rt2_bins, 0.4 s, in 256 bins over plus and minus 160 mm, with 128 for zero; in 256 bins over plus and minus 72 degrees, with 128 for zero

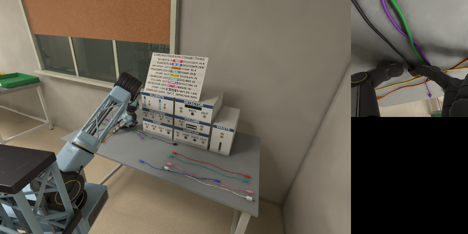R 878 95 6, 21 32 -93, -69 71 8, 23, tips 0 -24 156, 30 124 157, 0 23 160, -30 125 157. Base. Camera -340 -492 774, 88 13 -45, 16 -99 4

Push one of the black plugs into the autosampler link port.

0 128 128 128 128 128 128 232 128 132 128 128 128 128 128 123 128 128 128 128 128 128 128
